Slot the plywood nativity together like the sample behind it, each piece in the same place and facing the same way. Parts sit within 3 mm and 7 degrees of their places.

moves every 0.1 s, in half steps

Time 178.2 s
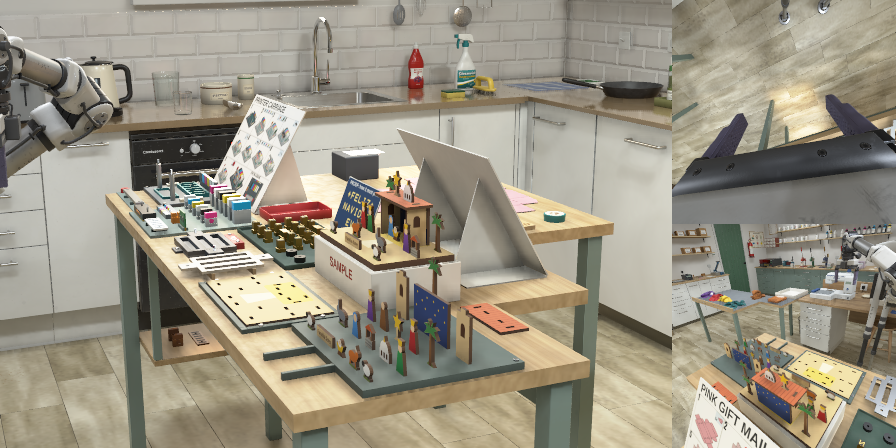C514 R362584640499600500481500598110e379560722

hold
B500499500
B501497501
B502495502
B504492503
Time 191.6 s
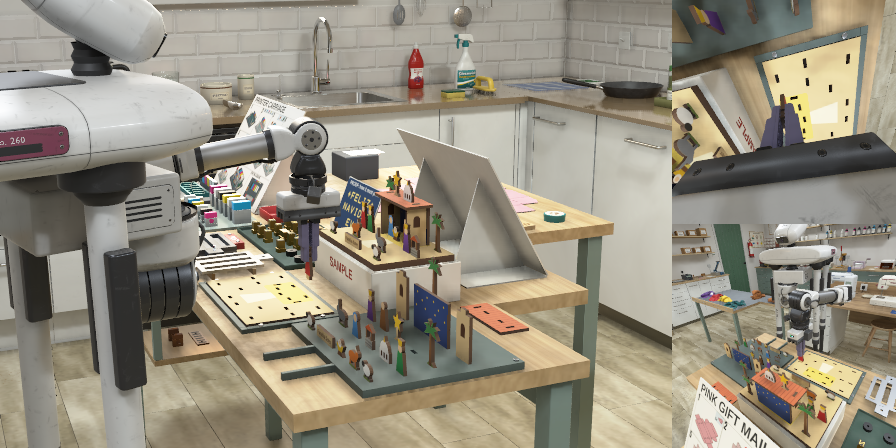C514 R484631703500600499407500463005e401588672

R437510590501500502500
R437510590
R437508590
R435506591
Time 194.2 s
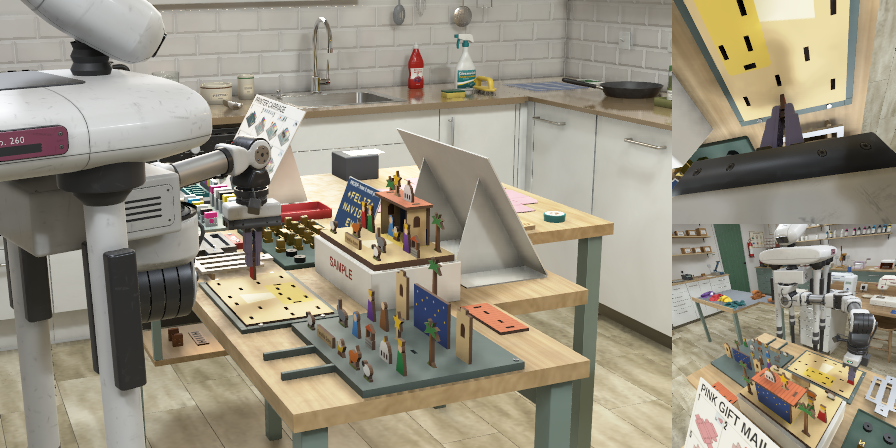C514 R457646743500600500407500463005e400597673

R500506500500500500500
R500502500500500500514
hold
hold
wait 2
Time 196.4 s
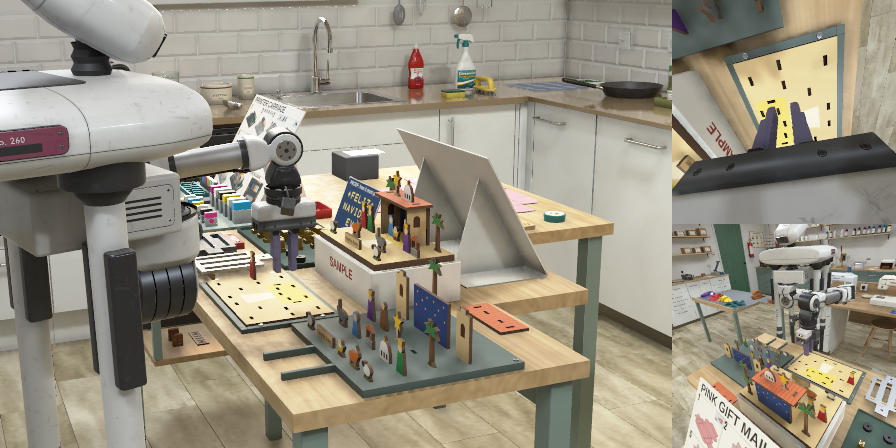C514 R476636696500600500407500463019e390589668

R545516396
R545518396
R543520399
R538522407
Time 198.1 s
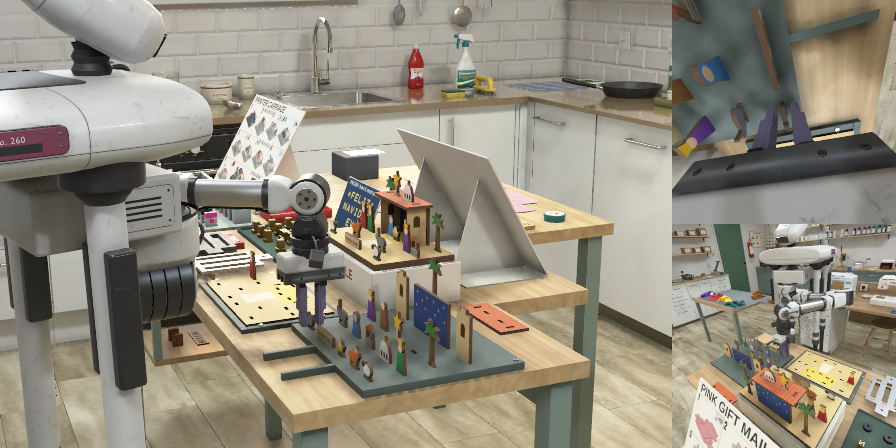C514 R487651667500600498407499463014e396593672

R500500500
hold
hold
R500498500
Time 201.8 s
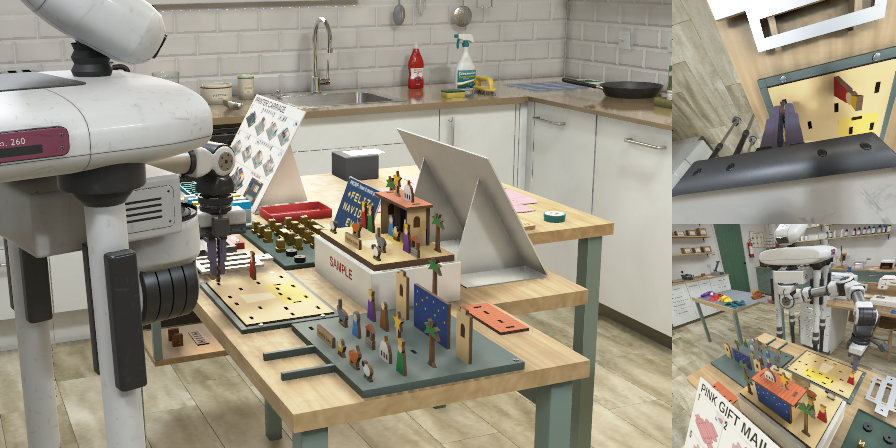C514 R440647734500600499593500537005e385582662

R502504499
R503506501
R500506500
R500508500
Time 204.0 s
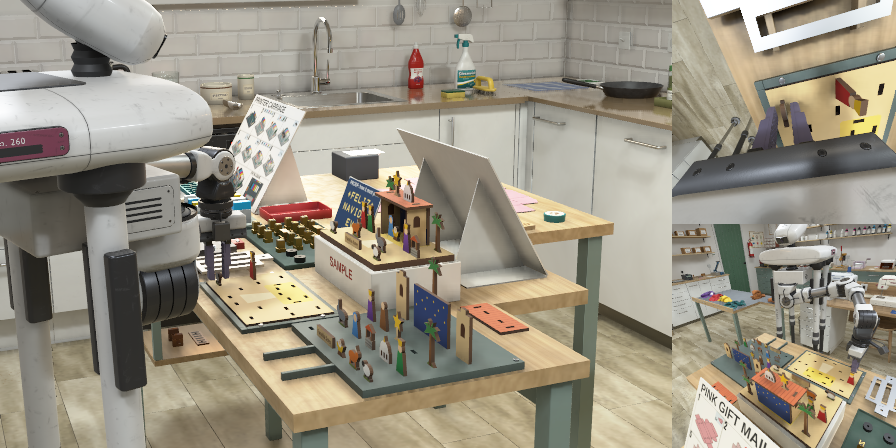C514 R440648734501600499593500537019e384583663

R502440495
R507430486
R526438464500504500500
R546456438500508500500e488486486
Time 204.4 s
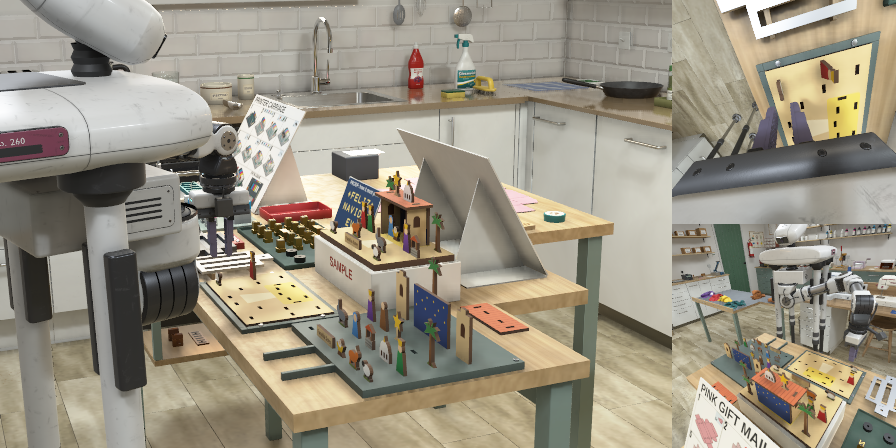C514 R444635728501600499594500535019e385576660

R559478421500520500500e481508490
R562492413499534498500e484510493
R565498409497548499500
R566500411498560501500
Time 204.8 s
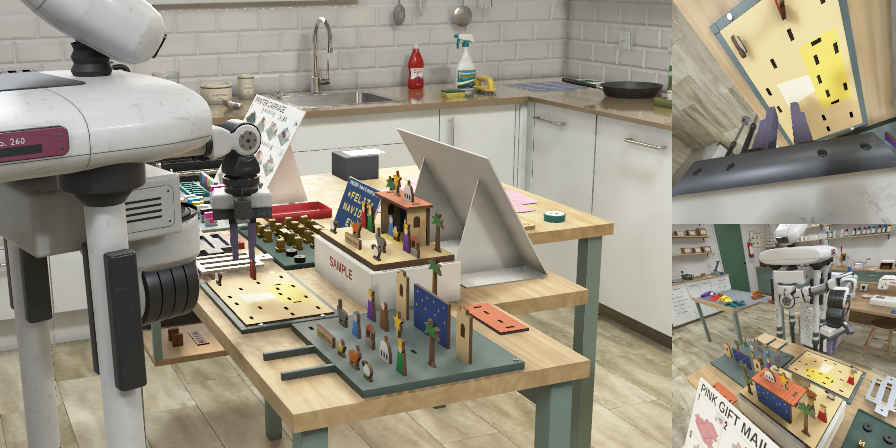C514 R457633710501600499600499508019e382577658

R565500414498570501500
R561500415497576499500
R557500421497578499500
R555500426497578499500
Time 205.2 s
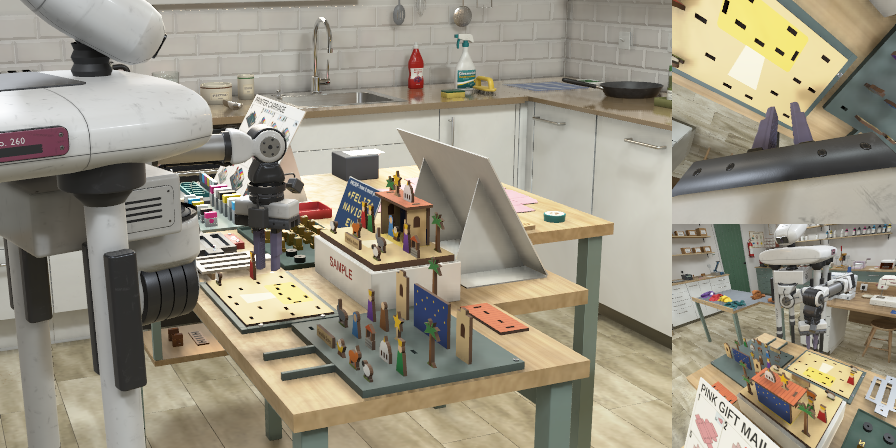C514 R469633693500600498589499454019e384578660

R552500430497576499500
R550500431497576499500
R547500434498578501500
R548500436498578501500
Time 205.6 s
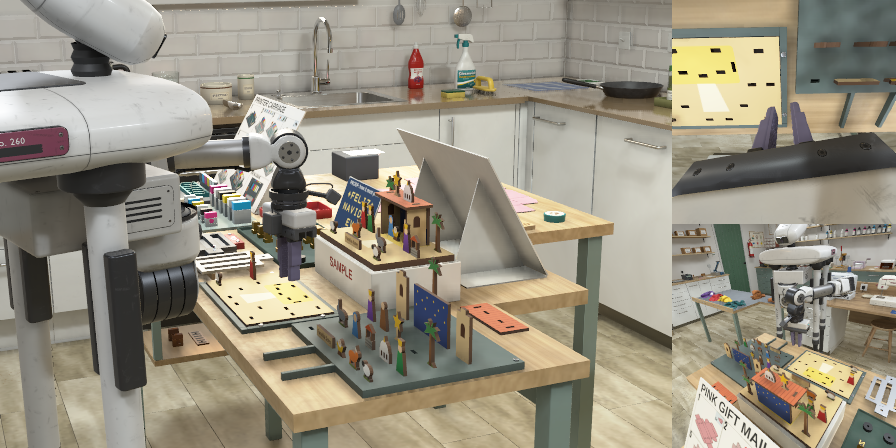C514 R479633678499600498550499413019e389580665

R548500436499578498500e536502520
R547500434499578498500
R549500433499578498500
R551500432497578499500
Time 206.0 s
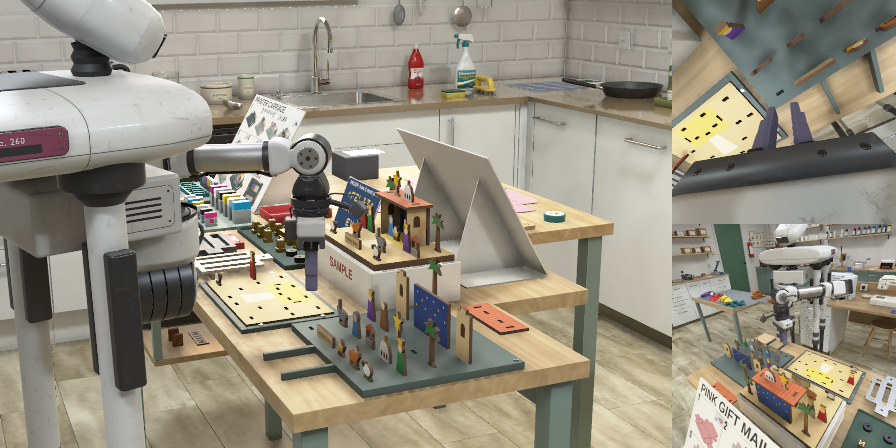C514 R489633664499600498495498400019e398581669

R551500432497578499500
R552500430499578498500
R554498425499576498500
R558498419499576498500
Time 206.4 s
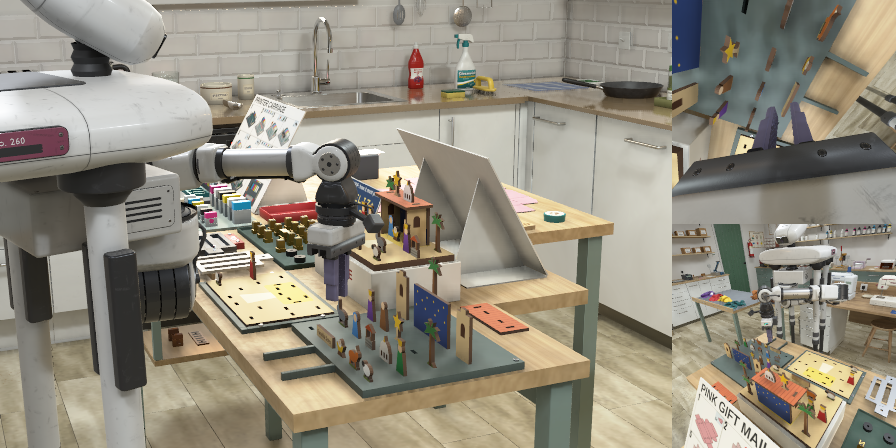C514 R500633648499600498442498419019e412584675

R561500415499572498500
R564500412499566498500
R566500411499556498500
R564500412499544498500
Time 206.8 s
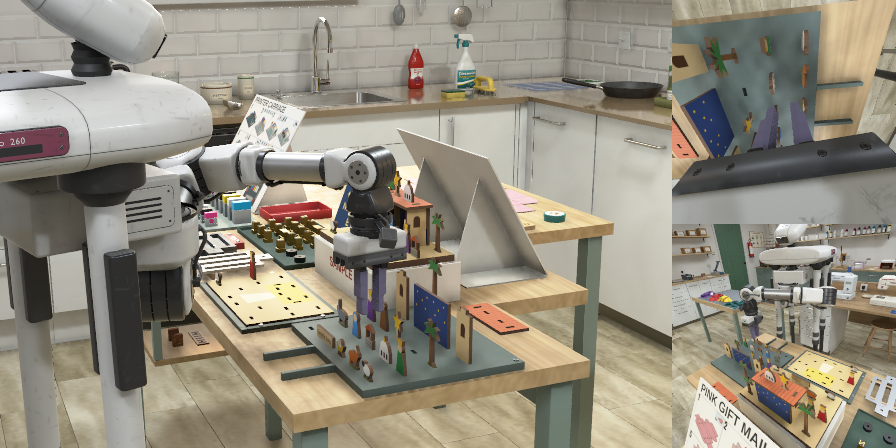C514 R513633630500600499412499453019e433584678

R561504415500528500500
R556508424500516500500
R538518448
R517524474499502498500
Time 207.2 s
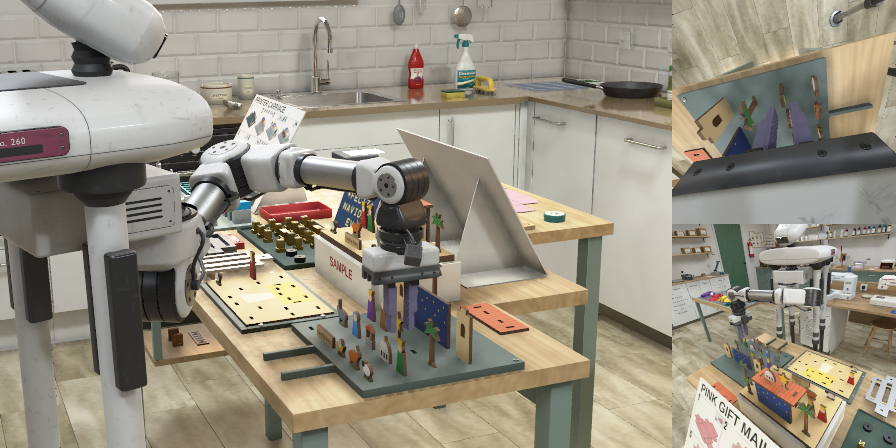C514 R523635616499600499407499463019e453583675

R505518491
hold
hold
R500500500
R500502500
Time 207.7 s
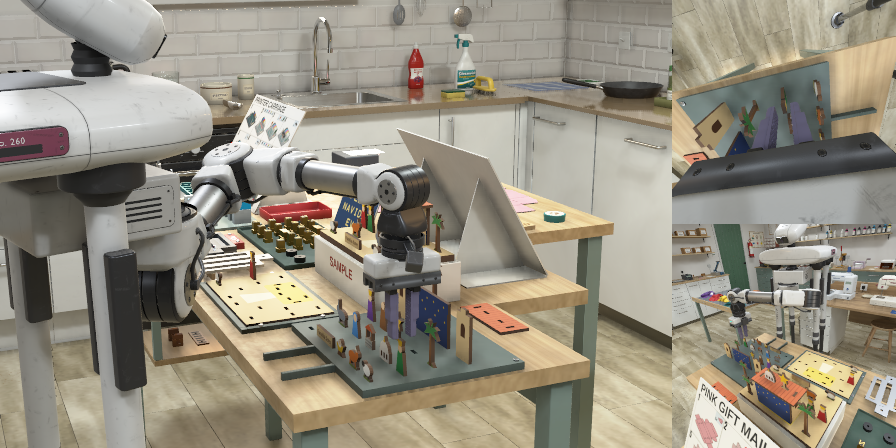C514 R523637616500600499407499463019e454584675

R500518500
R500534500
R500540500
R500536500
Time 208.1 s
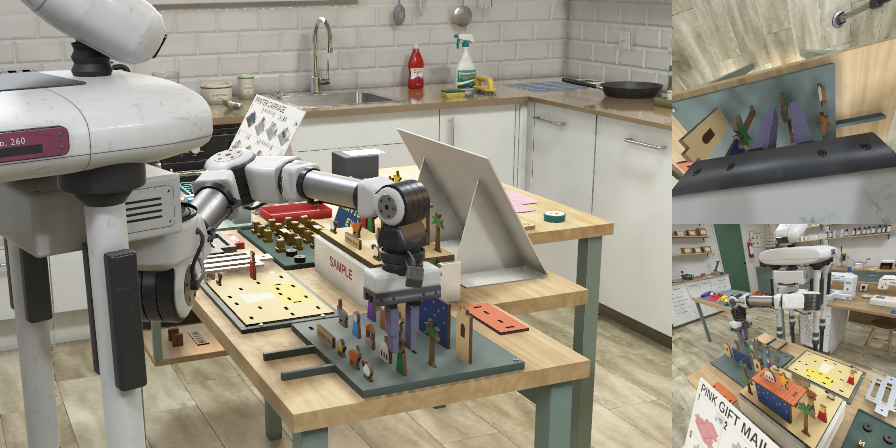C514 R523644616500600499407499463019e454586676

R500522500
R500508500
hold
R500500500500500500481
hold
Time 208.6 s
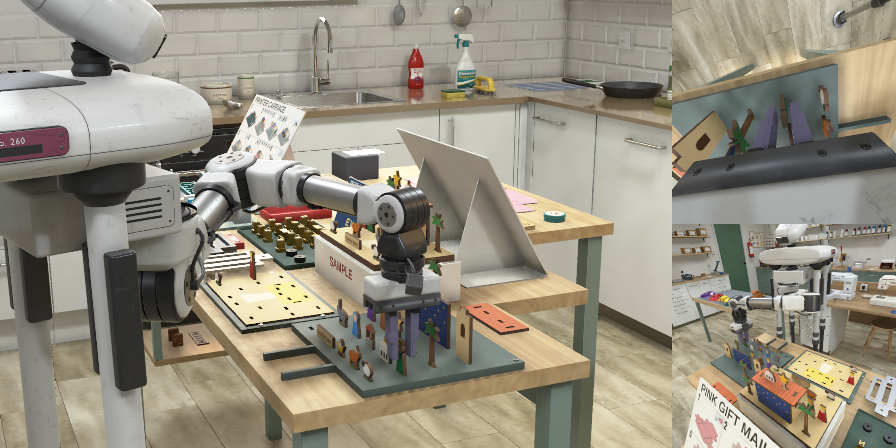C514 R523646616500600499407499463019e454588676

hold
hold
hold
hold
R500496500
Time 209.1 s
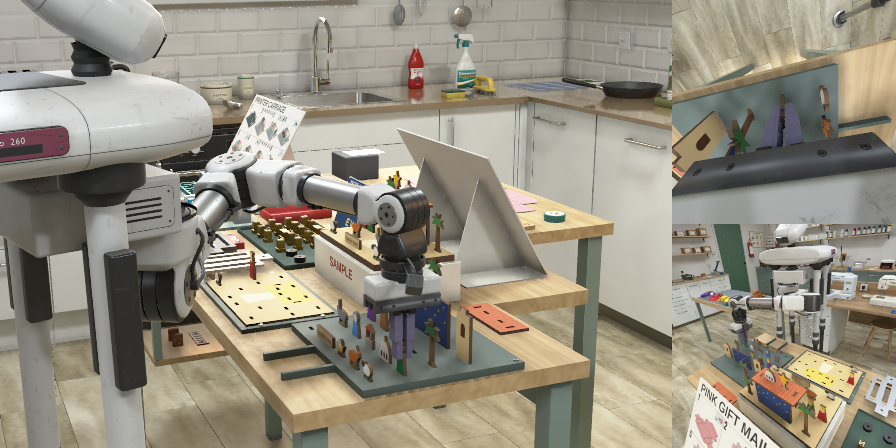C514 R523646616500600499407499463005e454588676

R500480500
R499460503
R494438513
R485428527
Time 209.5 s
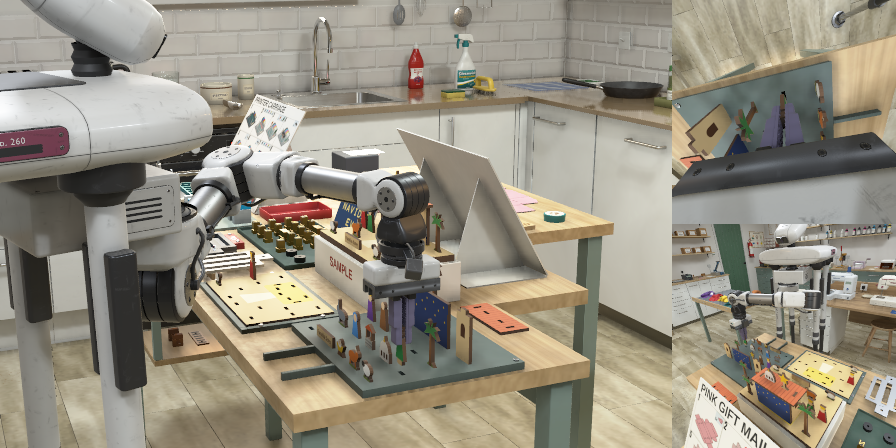C514 R523638617500600499407499463006e453584675

R468442556
R455464582
R446484597
R445498600
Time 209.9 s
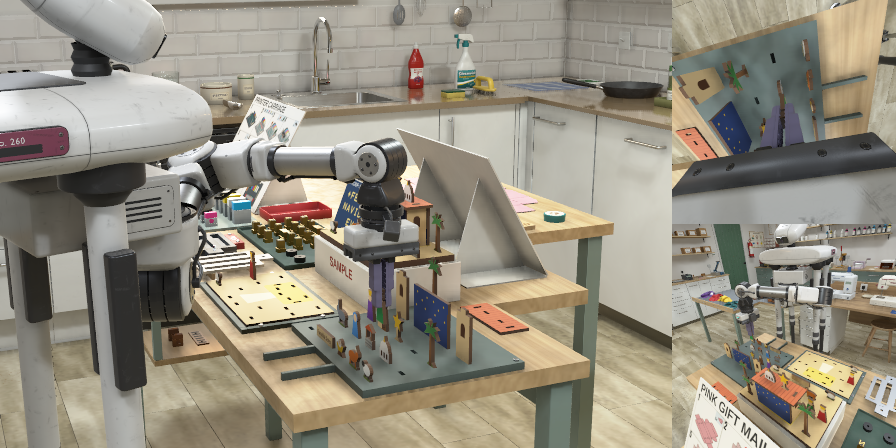C514 R514629632500600498407500463005e436584677

R445506600
R446510601e406504492
R446510601e412496485
R447508599e423506486
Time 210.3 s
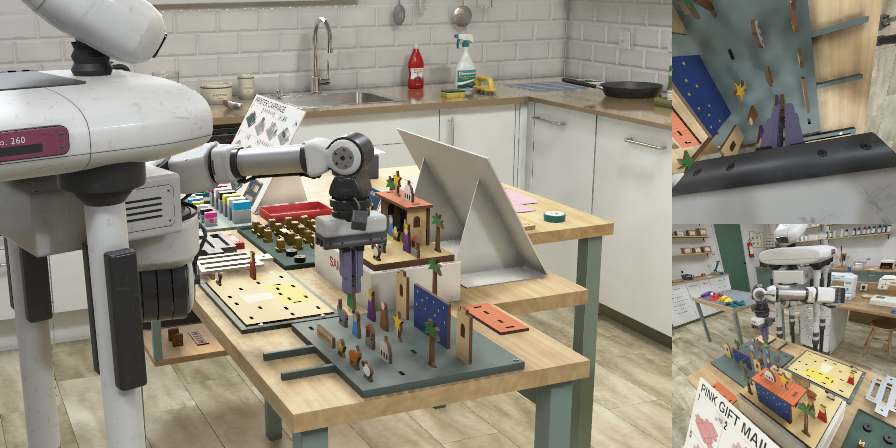C514 R503631653500600498407500463005e416586677

R447508599
R445510600
R444510598e442500480
R445510600e450482477
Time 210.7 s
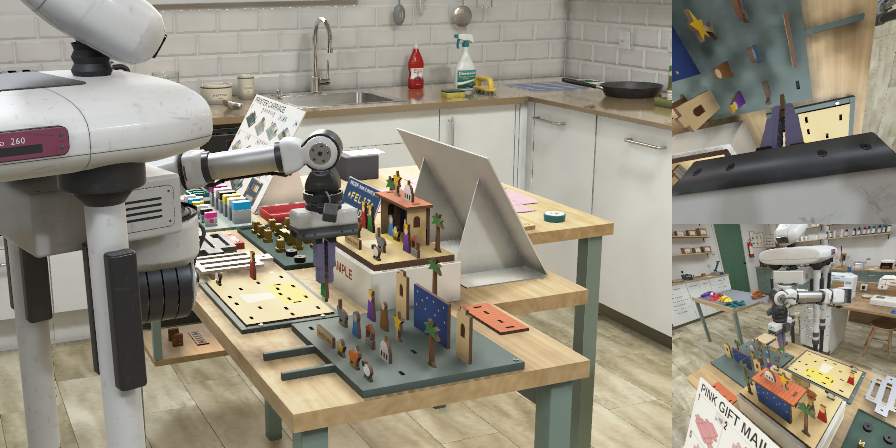C514 R492633674501600498407500463005e402589673

R447508599e458490480
R447508599
R445510600
R445508600
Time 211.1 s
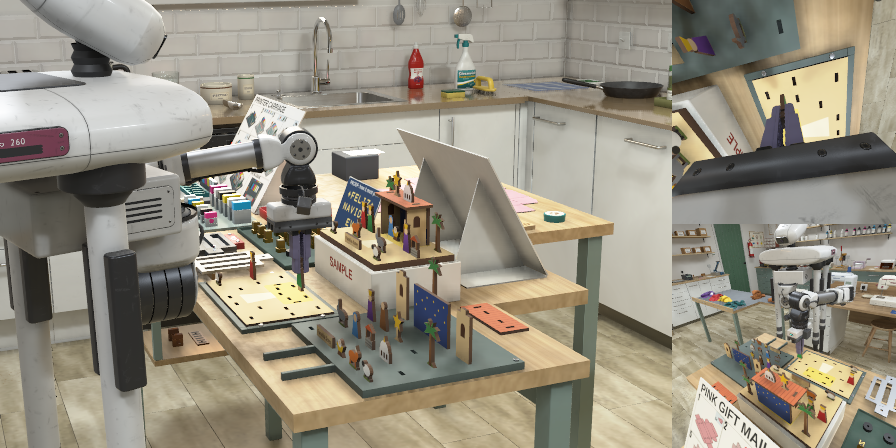C514 R481634696501600498407500463005e395590670

R447508599
R447508599
R447510599
R447510599
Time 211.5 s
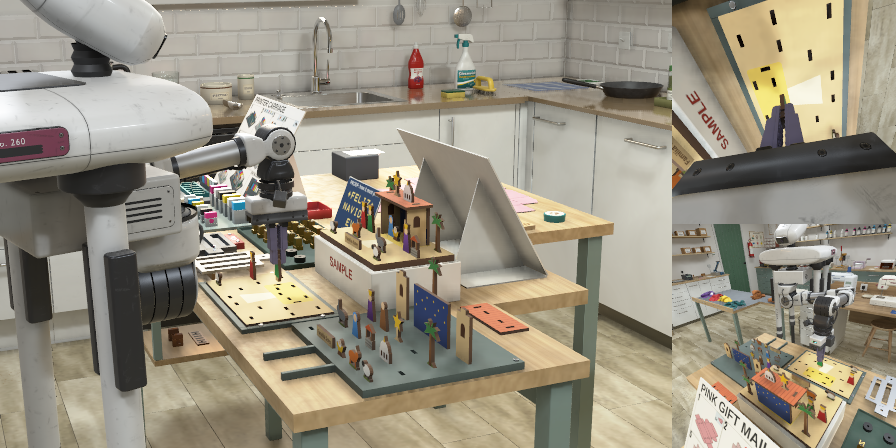C514 R470636717501600498407500463005e393592670

R449512594
R454518585
R469526558
R486530529
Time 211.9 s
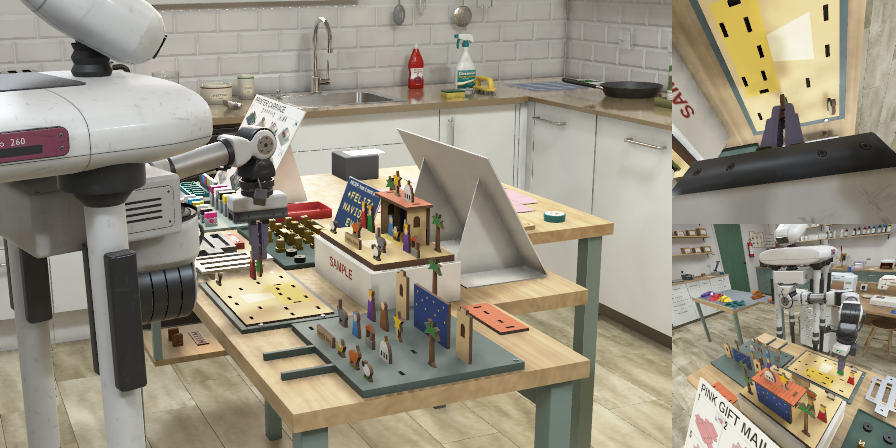C514 R460640734501600498407500463005e396594671

R497520510
R501508502
hold
hold
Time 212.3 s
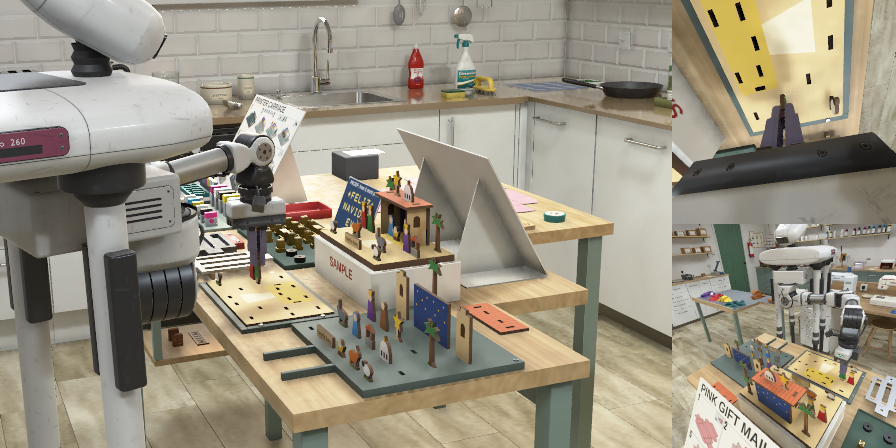C514 R460643735501600499407501463005e396596672

hold
R500502500
R500506500
R500510500
R500512500
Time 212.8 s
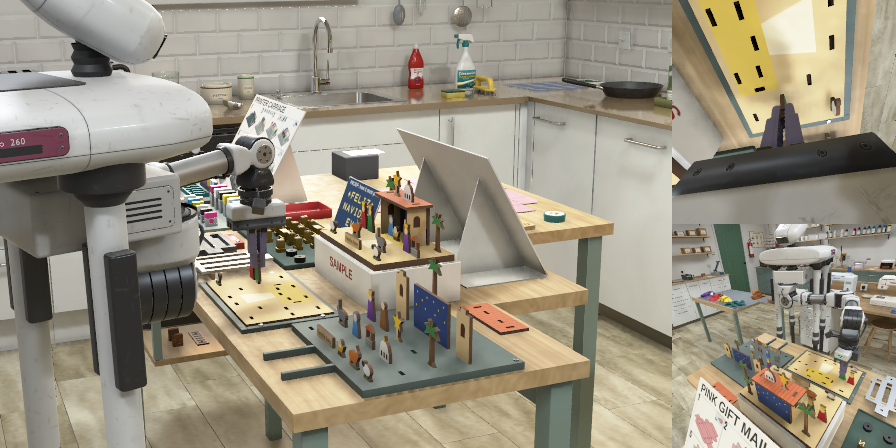C514 R460644735501600499407501463005e396596672

R500514500
R500516500
R500516500500498500500
hold
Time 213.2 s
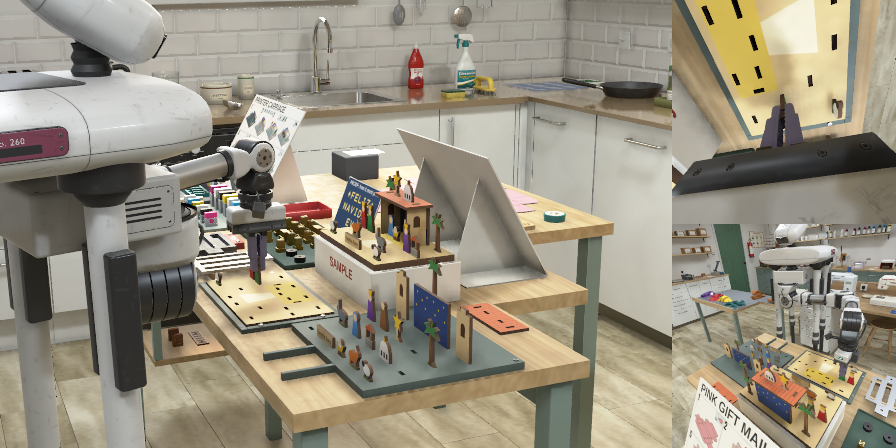C514 R460646735501600499407501462005e395597672

hold
R500506500
R500502500498500501514
hold
hold
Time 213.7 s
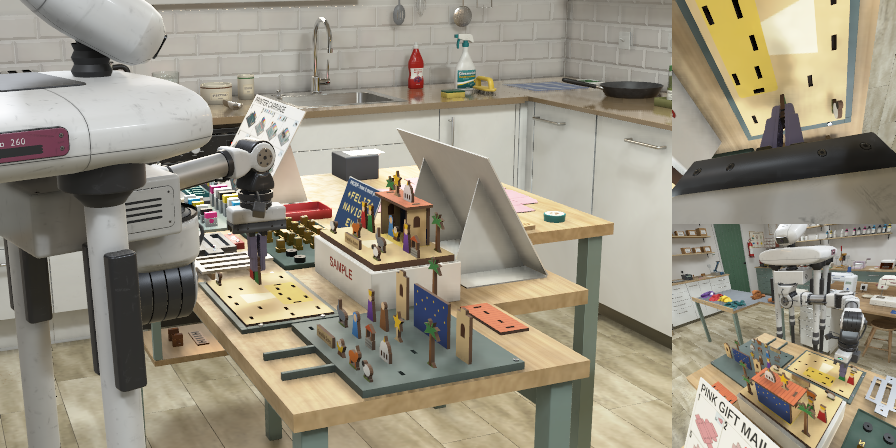C514 R460646735501600498407500462007e396597672

hold
hold
hold
R500496500
R500480500
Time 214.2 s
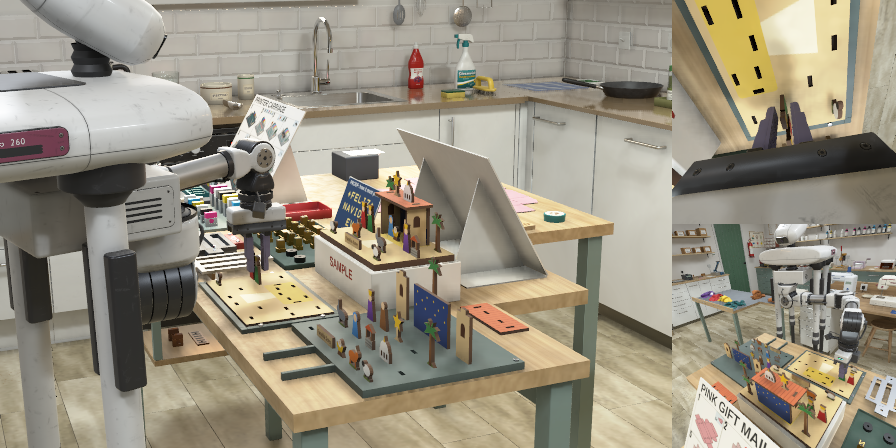C514 R460646735501600498407500462019e396597672

R502462499
R502442499
R502430495
R512442471
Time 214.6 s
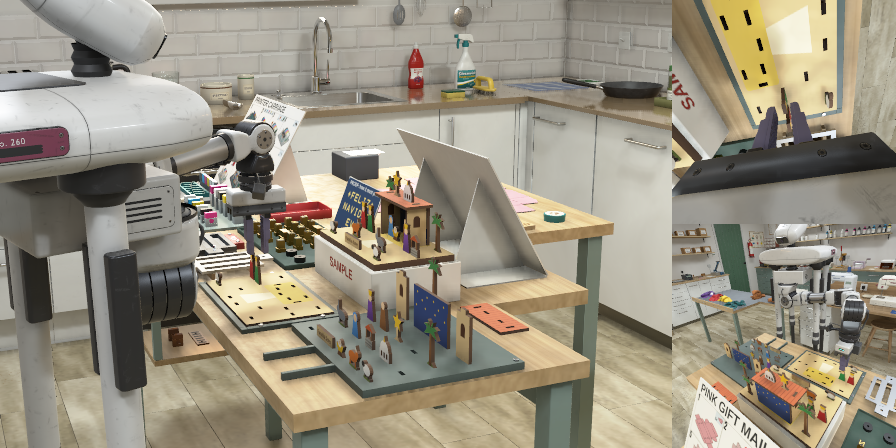C514 R460635735501600498407500462019e397591671

R523462445
R533484422
R538498407
R540506402500500500500
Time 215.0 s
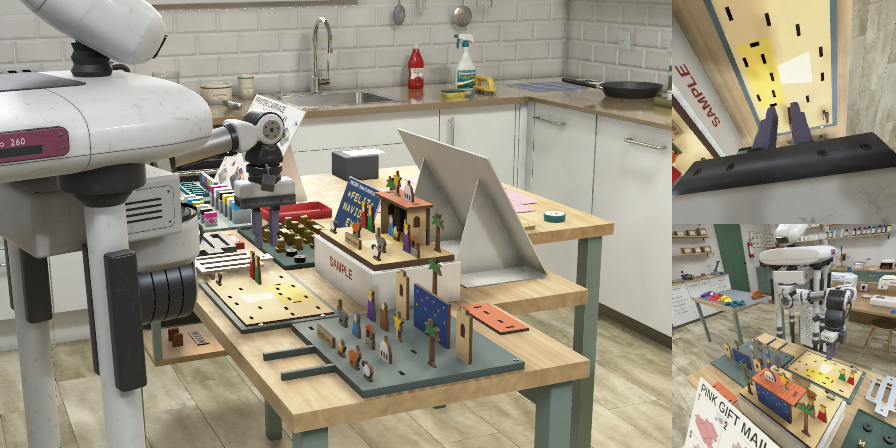C514 R466630719501600499407500462019e393589669

R540508402
R542508399
R542508399
R542508401
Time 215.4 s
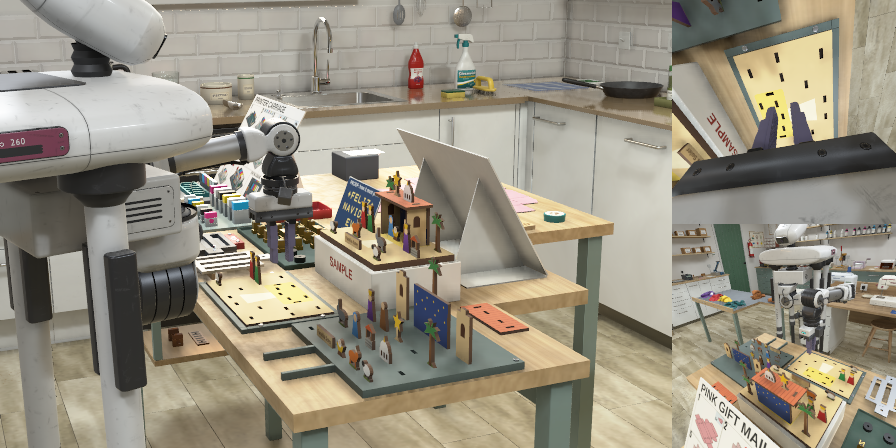C514 R474631698500600499407500462019e390588667

R542508401
R542506401
R542506401
R542506401
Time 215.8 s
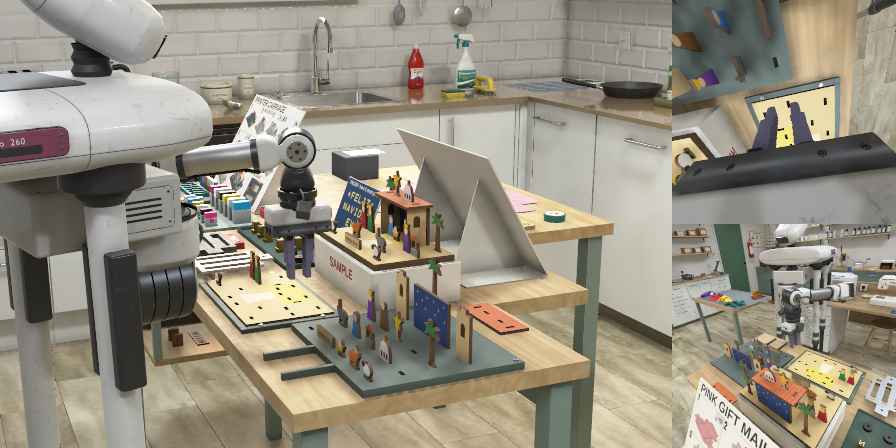C514 R483633677500600499407500462019e393586669

R540506402
R540506400
R540506402
R542506401
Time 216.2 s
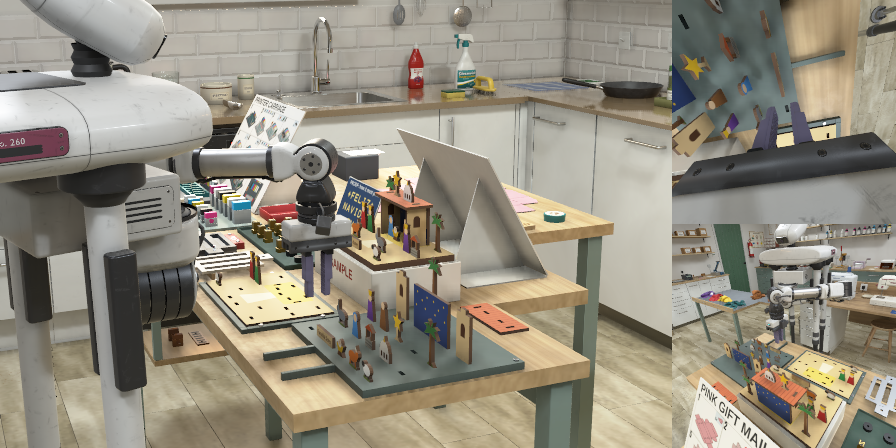C514 R491634656500600499407499462019e402583672

R542506401
R542508401
R540508402
R538510407
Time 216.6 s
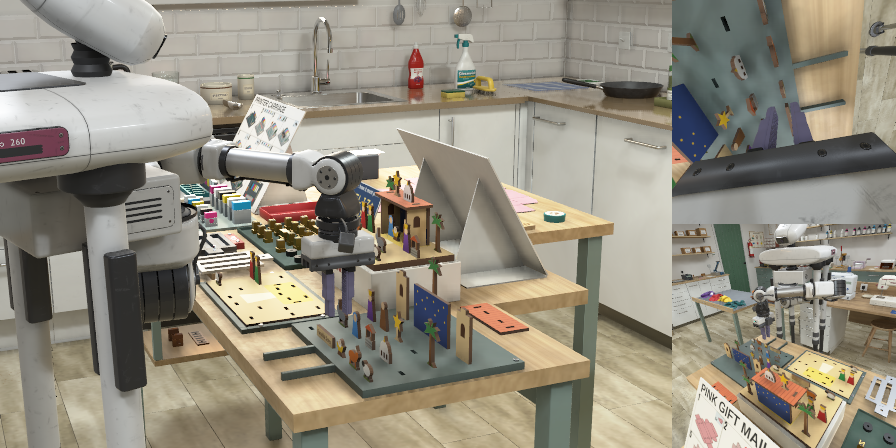C514 R500636636499600499407499462019e418578674

R533514416
R523522444
R512526471
R505518491
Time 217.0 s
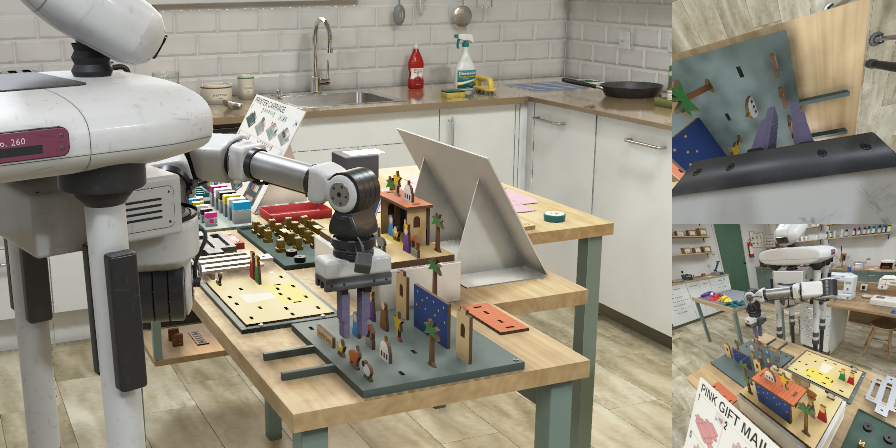C514 R505640623499600499407499462019e431576675

hold
hold
hold
R500518500
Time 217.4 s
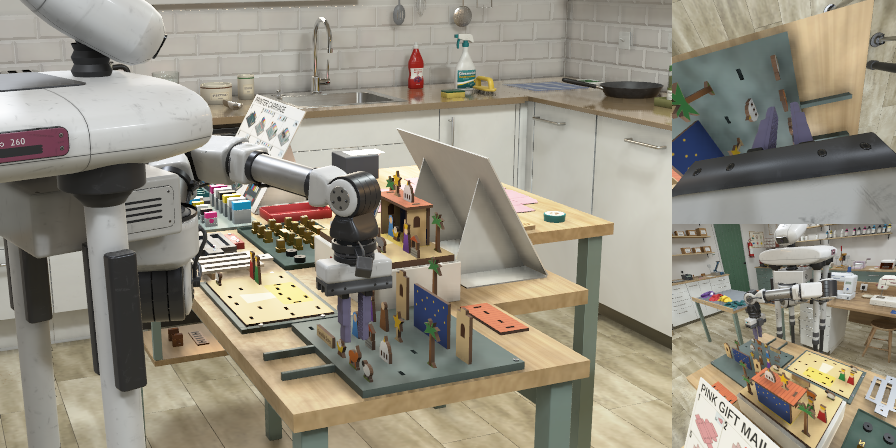C514 R505641623500600499407499462019e431577675

R500538500
R500546500
R500540500
R500524500
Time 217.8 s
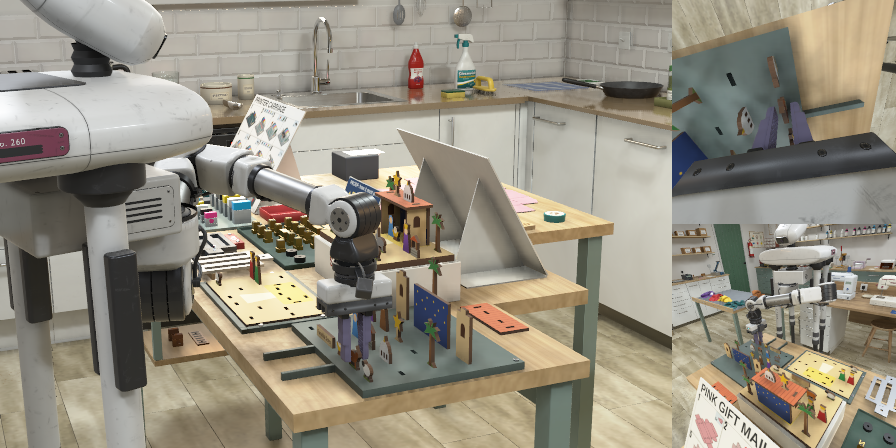C514 R505650623499600499407499462019e432580676

R500508500
hold
R500500500500502500481
hold
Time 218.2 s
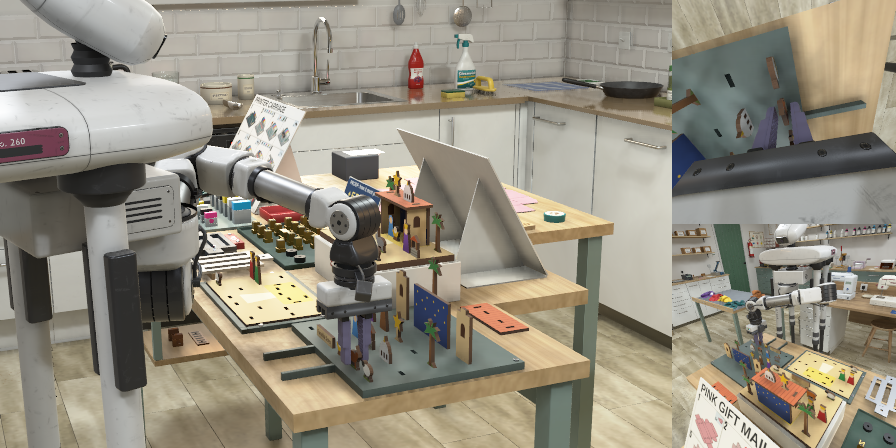C514 R505650623500600499407499463019e432580677

R500500500
hold
hold
hold
R500496500
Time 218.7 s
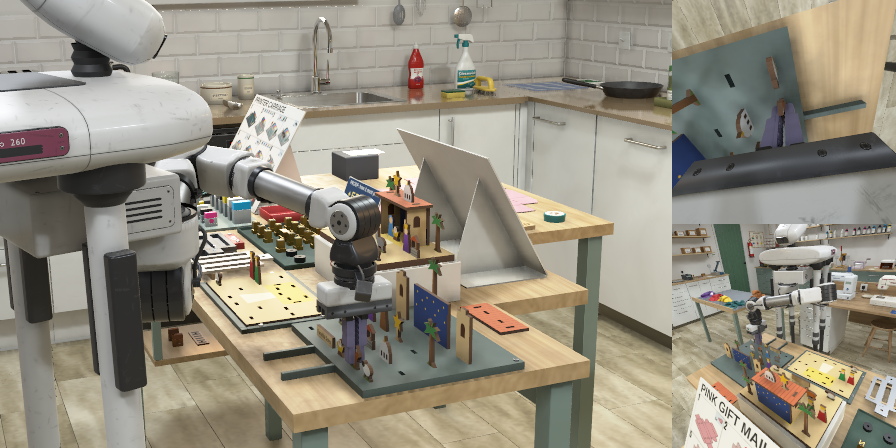C514 R505650623500600499407499463005e432580677

R500482500
R499464503
R493446516
R483438533
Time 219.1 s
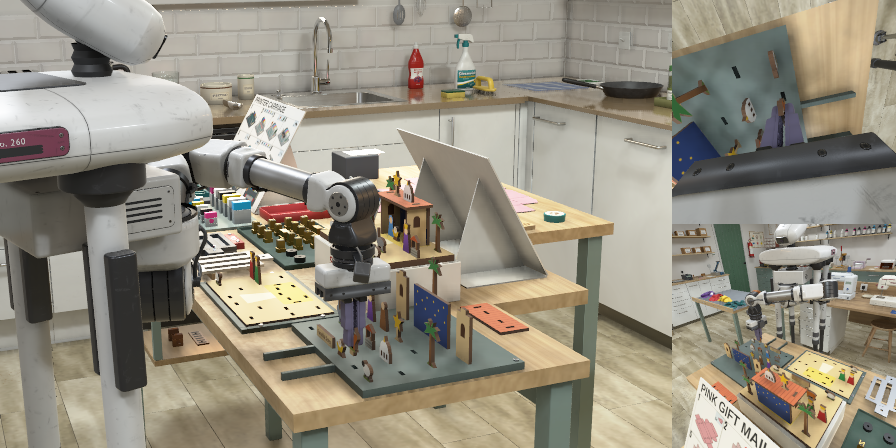C514 R504641625500600499407499463005e430578676

R467450558
R457468580
R450488591
R451498593
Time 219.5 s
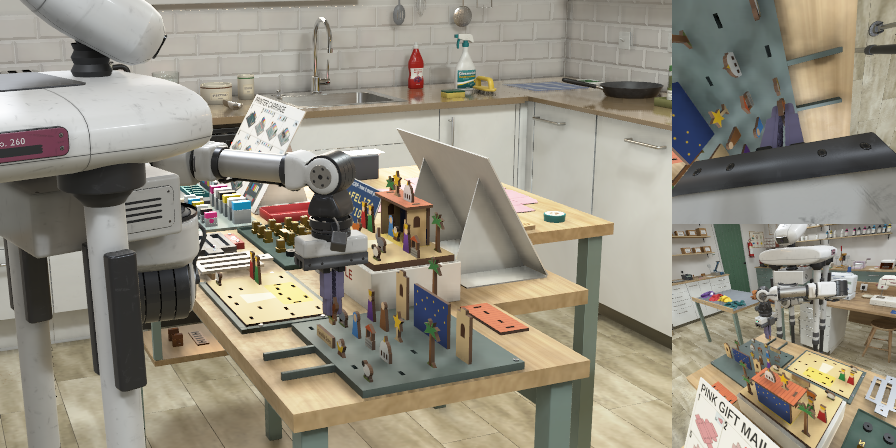C514 R495636641500600498407499463005e412580674

R451506593
R450508595
R449508594
R451508593
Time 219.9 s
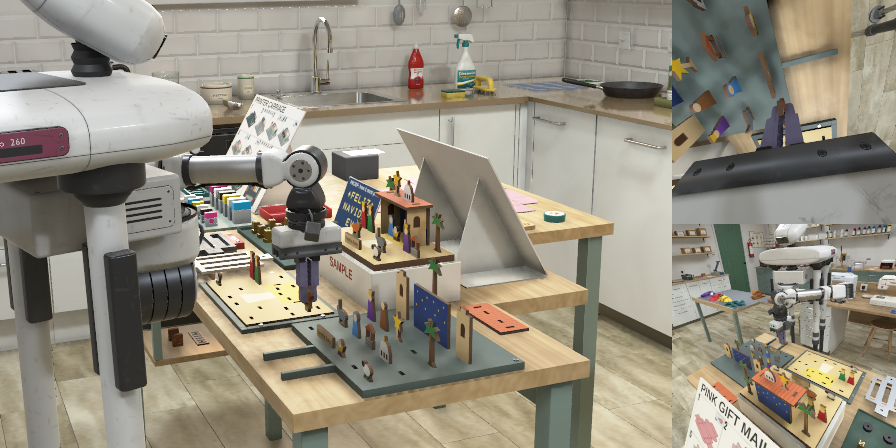C514 R485637661500600498407500463005e396586670

R451508593
R449508594
R451508593
R451508593
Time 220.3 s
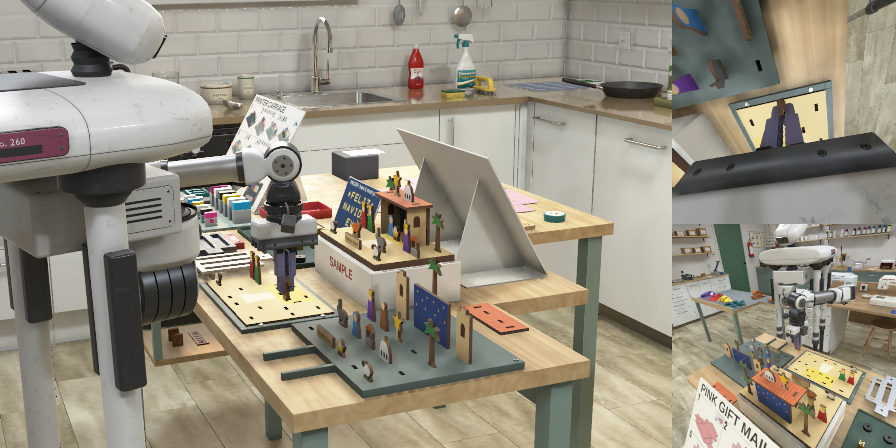C514 R474639681500600498407500463005e386591666

R451508593
R451508593
R451508593
R449508594
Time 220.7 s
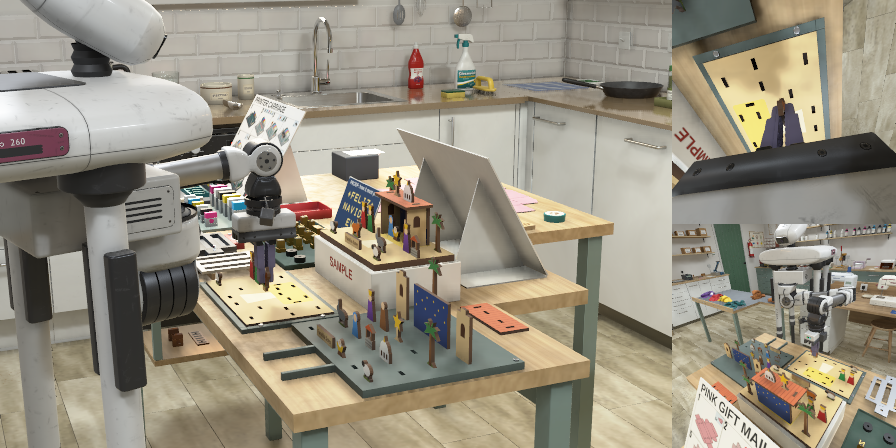C514 R464641701501600498407500463005e383594664

R449508594
R451508593
R455512587
R460518576
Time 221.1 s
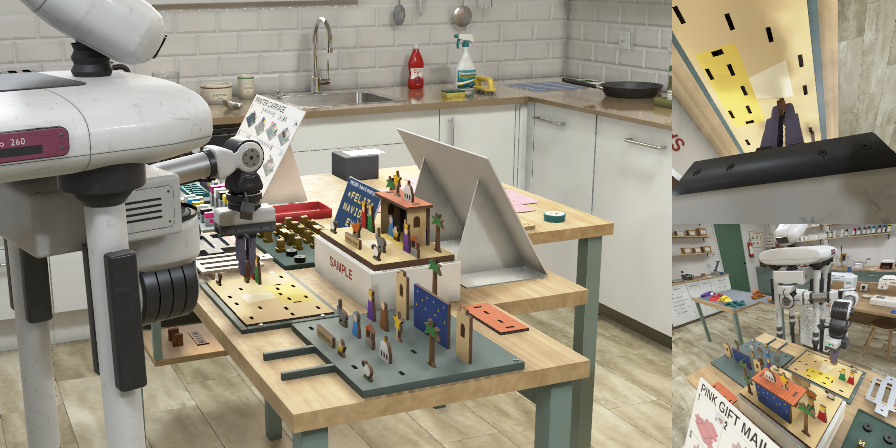C514 R454643720501600498407500463005e383595665

R473524552
R489528526
R499518507
R501506502
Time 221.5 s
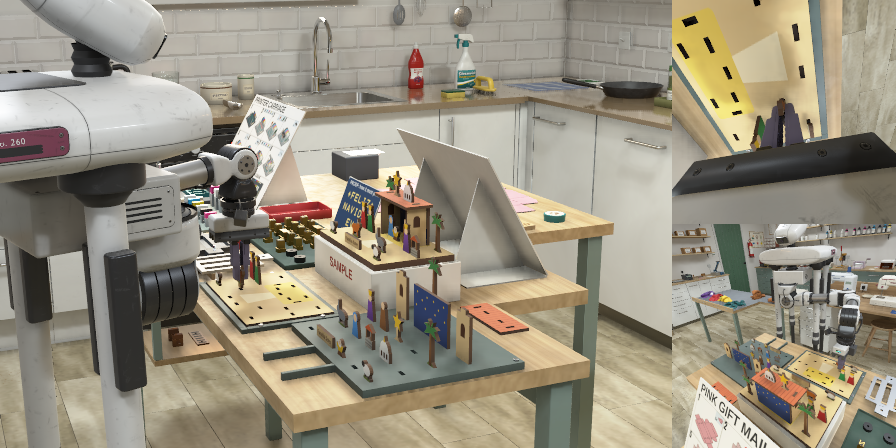C514 R452647725501600499407500463005e384598666

hold
hold
R500502500
hold
R500506500
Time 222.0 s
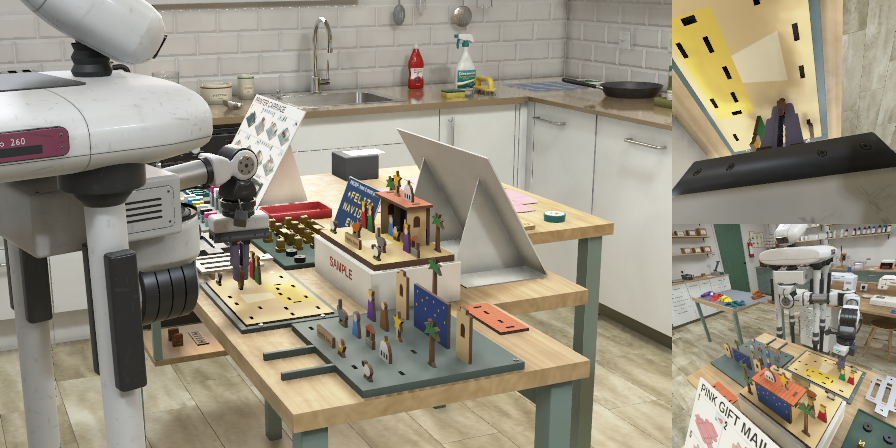C514 R452648725501600499407500463005e384598666

R500508500
R500512500
R500514500500498500500
R500516500
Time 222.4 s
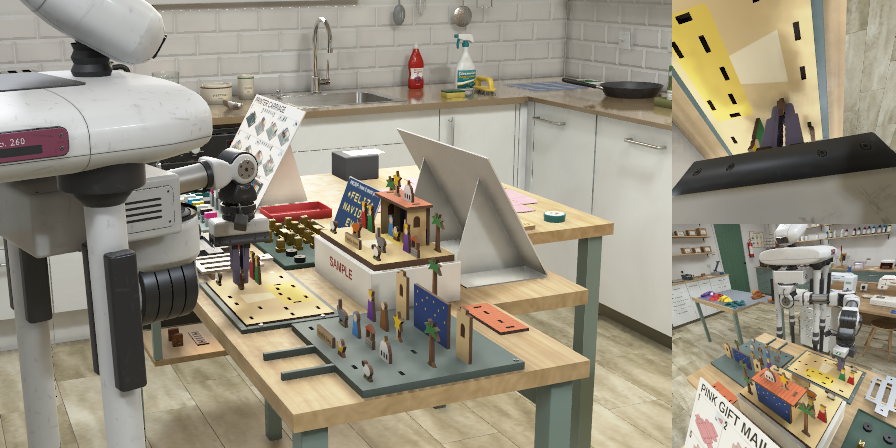C514 R452650725501600499407500462005e384599666

R500516500
hold
hold
R500506500
R500502500500500500515
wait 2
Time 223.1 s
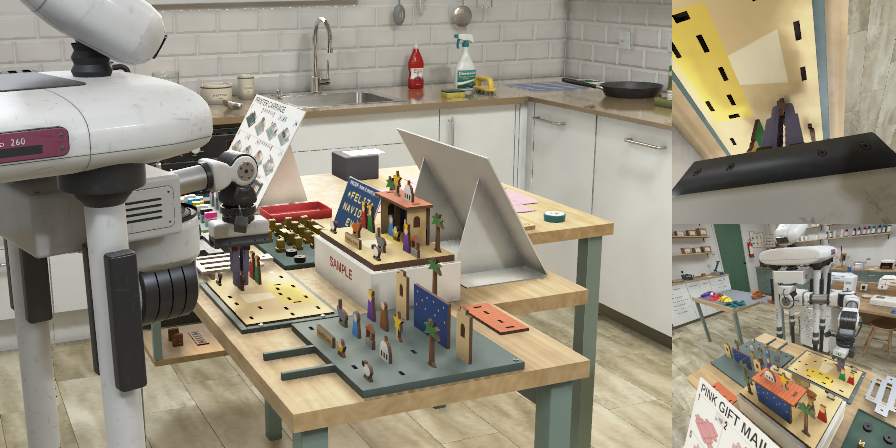C514 R452650725501600499407500462005e384599666

hold
hold
hold
R500496500
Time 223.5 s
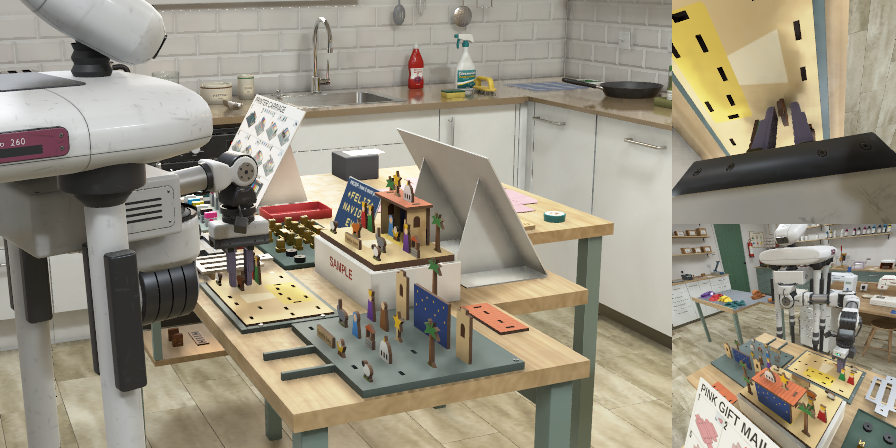C514 R452651725501600499407500462020e384600666

R500482500
R500462500
R503438497
R509424490
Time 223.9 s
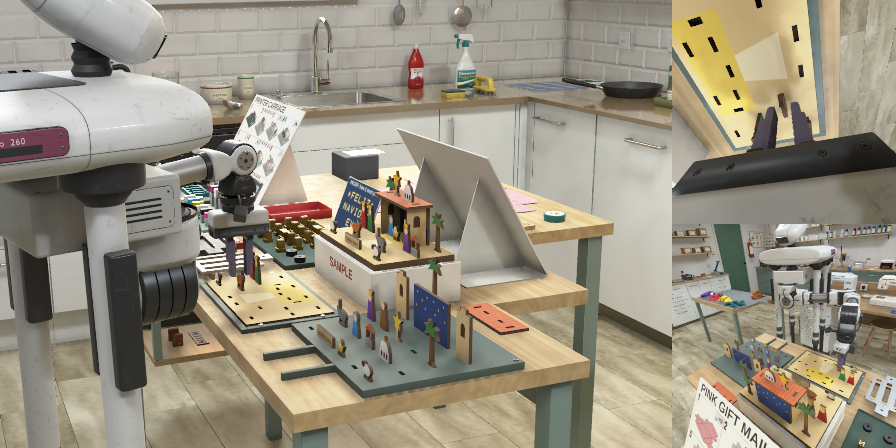C514 R452643725501600499407500462020e384596665

R527430470
R546446447
R558468429
R563486421
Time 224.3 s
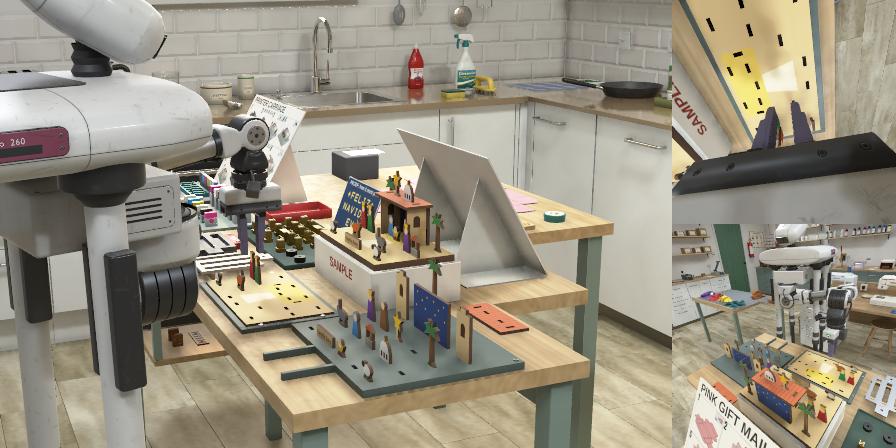C514 R460631715501600499407500462020e386589665

R567500419
R569506419
R569508419
R567508419
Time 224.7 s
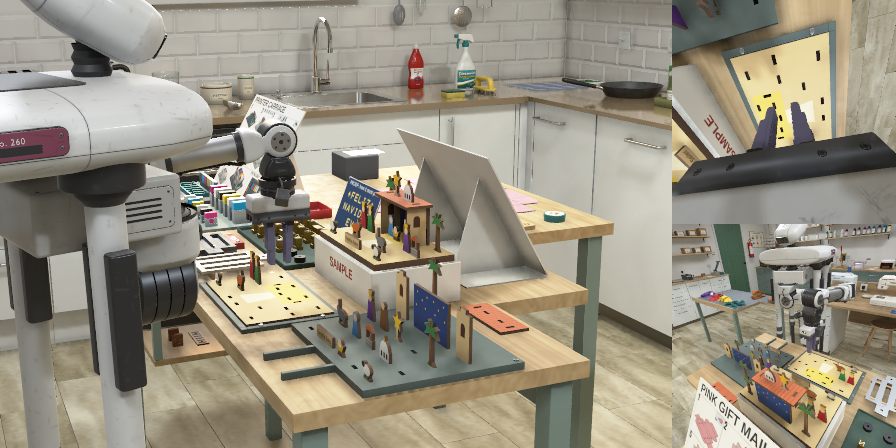C514 R474632698500600499407500462020e390588667

R569508419
R567508419
R567506419
R567506419
